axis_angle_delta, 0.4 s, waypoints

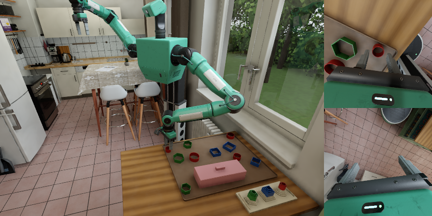R 397 -420 709, 0 0 -100, 0 100 0, 110. L 339 302 53, 0 0 -100, -31 -95 0, 48. Base. Camera 996 850 757, -66 -60 -45, -66 75 -2

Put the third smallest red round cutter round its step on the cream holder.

right position: 0.0 0.0 0.0; rotation: -0.18 -0.98 0.03 0.1
left position: -0.1 0.0 -2.5
base: 0.0 0.0 0.0
